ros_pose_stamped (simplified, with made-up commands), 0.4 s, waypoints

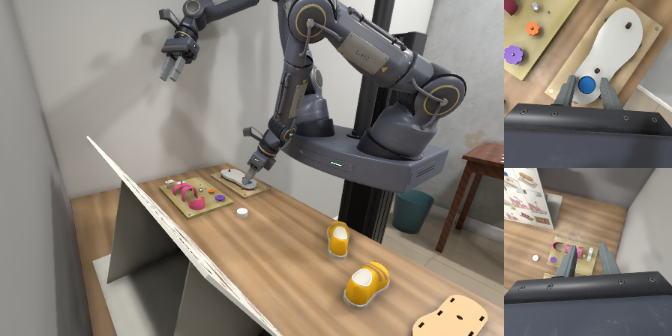R 499 -354 1155, 54 21 -82, 36 -93 0, 35. L 306 -197 823, 26 -42 -87, -85 -53 0, 39. Base. Camera 767 447 1173, -55 -75 -37, -81 59 2
right_pose: {position: {x: 0.4991, y: -0.3540, z: 1.1550}, orientation: {x: -0.937, y: -0.175, z: -0.297, w: 0.057}}
right_gripper: {position: 0.0352}
left_pose: {position: {x: 0.3059, y: -0.1971, z: 0.8231}, orientation: {x: 0.844, y: -0.470, z: 0.225, w: 0.126}}
left_gripper: {position: 0.0394}
base: {forward: 0.0000, left: 0.0000, turn_left: 0.000}

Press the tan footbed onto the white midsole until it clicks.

right_pose: {position: {x: 0.4991, y: -0.3540, z: 1.1551}, orientation: {x: -0.937, y: -0.175, z: -0.297, w: 0.057}}
left_pose: {position: {x: 0.3131, y: -0.1622, z: 0.8540}, orientation: {x: 0.858, y: -0.446, z: 0.227, w: 0.119}}
